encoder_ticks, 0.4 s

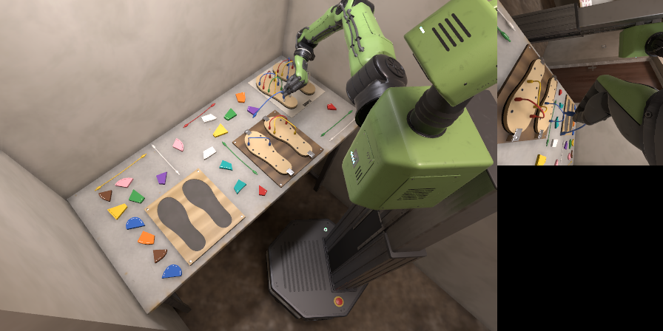R joints -64 80 59 89 -27, 194 -510 195, 69 34 -64, -30 94 18, 0, tips 15 38 126, 16 52 126, 6 44 67, -10 41 60. Torso joints 842. Base. Camera 392 323 1105, -3 -49 -87, -100 5 1
1322,2955,2719,3062,1746,0,15,38,126,16,52,126,6,44,67,-10,41,60,842,0,0,2048

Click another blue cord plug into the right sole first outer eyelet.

1390,2844,2711,2986,1742,0,15,47,123,17,45,124,6,44,67,-10,41,59,841,0,0,2048
